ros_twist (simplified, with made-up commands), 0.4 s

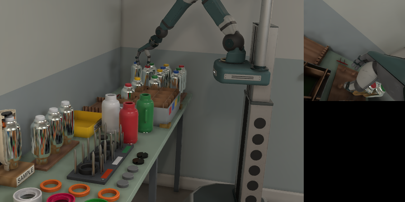R 568 -266 237, 1 -1 -100, 87 -49 1, 52, tips 15 14 124, 24 80 126, 7 81 125. Base. Camera 312 2149 689, 8 -96 -27, -100 -9 4

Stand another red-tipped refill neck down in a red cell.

twist: {linear: {x: -0.020, y: -0.237, z: -0.001}, angular: {x: 0.00, y: 0.01, z: -0.35}}
gripper: {position: 0.052}
thumb: {thumb_x: 0.000, thumb_y: 0.000, thumb_z: 0.000}
index: {index_x: 0.000, index_y: 0.000, index_z: 0.000}
middle: {middle_x: 0.000, middle_y: 0.000, middle_z: 0.000}
cmd_vel: {linear: {x: 0.000, y: 0.000}, angular: {z: 0.000}}
